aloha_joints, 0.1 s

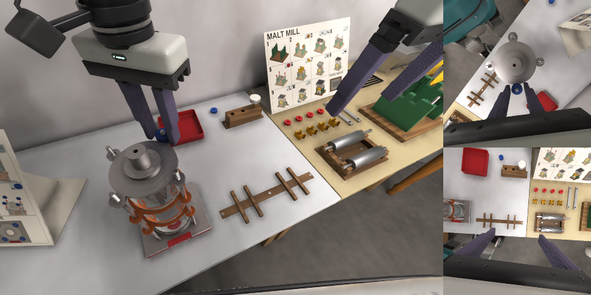R joints 124 62 -93 112 110 -102 37, 403 -280 318, 13 4 -99, 26 -96 0, 120. L joints 106 29 -82 106 109 -101 -122, 390 87 271, 0 0 -100, 37 93 0, 37. Torso joints 379. Base. Head -4 51. Camera 146 -5 523, 63 -4 -78, -7 -100 0
[1.859, 0.501, -1.432, 1.844, 1.895, -1.761, -2.125, 0.29, 2.157, 1.084, -1.629, 1.953, 1.925, -1.776, 0.643, 0.93, 0.379, 0.000, 0.000, 0.000, -0.071, 0.890]

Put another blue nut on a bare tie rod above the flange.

[1.869, 0.497, -1.424, 1.834, 1.905, -1.771, -2.126, 0.29, 2.156, 1.084, -1.629, 1.954, 1.925, -1.775, 0.643, 0.93, 0.379, 0.000, 0.000, 0.000, -0.071, 0.890]
